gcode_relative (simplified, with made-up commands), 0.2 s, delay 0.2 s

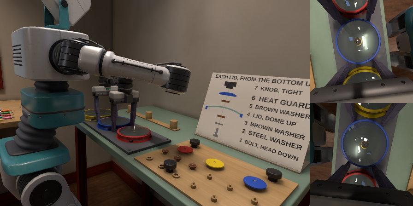R 300 -124 20, 0 5 -100, 100 -6 0, 85. L 310 38 22, -1 -13 -99, -100 6 0, 89. Base. Camera -190 -850 308, 67 71 -19, 73 -68 4

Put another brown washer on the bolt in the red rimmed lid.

T1 G91 G1 X0.2 Y-5.6 Z38.4 A0.0 B0.0 C-1.1 S95.0
T2 G91 G1 X0.4 Y2.0 Z38.7 A0.0 B0.0 C0.0 S94.8
